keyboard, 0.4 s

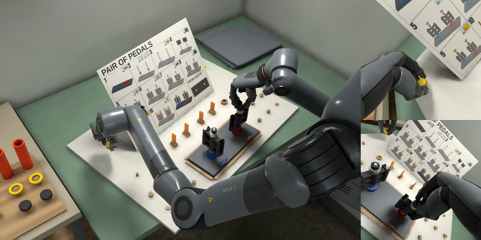R 199 882 958, -1 100 -1, -84 0 54, 6, tips 12 34 122, 24 58 124, 6 55 124, -14 43 56. L -224 966 863, 0 100 -1, 52 -1 -85, 17, tips 16 -29 124, 25 -62 125, 6 -62 125, -14 -43 56. Base. Camera 1045, 0 71 71, 100 0 0

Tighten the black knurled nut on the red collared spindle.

R> e6 x6 thumb 1 1 -1 index 0 -1 -1 L> x15
